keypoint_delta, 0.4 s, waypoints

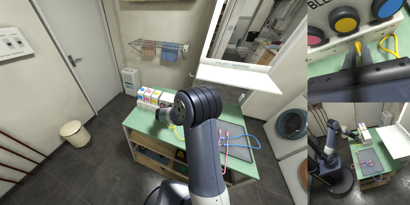R 115 617 529, 32 73 60, 89 0 -46, 16. Base. Camera 671, 0 67 74, 100 0 0

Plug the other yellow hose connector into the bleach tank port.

R498485489489500505513500492 B500500500
